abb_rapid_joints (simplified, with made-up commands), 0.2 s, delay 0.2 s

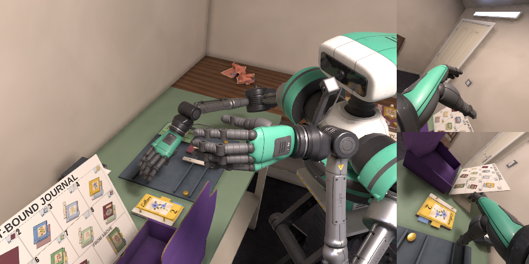R joints 11 59 -8 113 67 -56 -23, 491 -286 132, 21 -4 -98, 73 67 12, 96, tips 0 0 124, 21 130 107, 4 131 108, -13 131 104, -30 124 84. L joints 59 30 -7 131 24 -84 99, 500 179 610, 73 -67 -11, -68 -70 -22, 96, tips 15 12 123, 21 -106 124, 4 -106 125, -13 -107 122, -28 -104 102. Torso joints 292. Base. Camera 707 706 979, -27 -79 -56, -96 28 6
T_ROB_R: MoveAbsJ [10.6,58.9,-7.9,113.4,67.0,-56.4,-22.5], v10, fine, tool0;
T_ROB_R: g_MoveTo 96.0;
T_ROB_R: Set_thumb [-0.2,0.3,123.8];
T_ROB_R: Set_index [21.0,129.6,107.0];
T_ROB_R: Set_middle [3.8,130.6,107.9];
T_ROB_R: Set_ring [-12.9,130.9,104.2];
T_ROB_R: Set_little [-30.4,124.1,84.3];
T_ROB_L: MoveAbsJ [58.9,29.6,-6.6,130.9,24.5,-84.3,99.3], v10, fine, tool0;
T_ROB_L: g_MoveTo 96.0;
T_ROB_L: Set_thumb [15.1,12.0,123.1];
T_ROB_L: Set_index [21.1,-105.6,124.2];
T_ROB_L: Set_middle [4.0,-106.2,125.3];
T_ROB_L: Set_ring [-12.6,-106.9,121.5];
T_ROB_L: Set_little [-28.1,-104.4,102.2];
Set_torso [292.1];
Set_base [0.0,0.0,0.0];

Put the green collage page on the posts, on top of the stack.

T_ROB_R: MoveAbsJ [-19.9,57.3,27.3,119.7,74.2,-55.4,-42.6], v800, fine, tool0;
T_ROB_R: Set_thumb [0.2,-1.7,123.9];
T_ROB_R: Set_index [21.1,129.7,107.0];
T_ROB_R: Set_middle [3.5,130.5,108.1];
T_ROB_R: Set_ring [-12.9,131.0,104.1];
T_ROB_R: Set_little [-30.8,124.0,84.9];
T_ROB_L: MoveAbsJ [59.1,29.6,-6.8,130.9,24.4,-84.5,99.4], v10, fine, tool0;
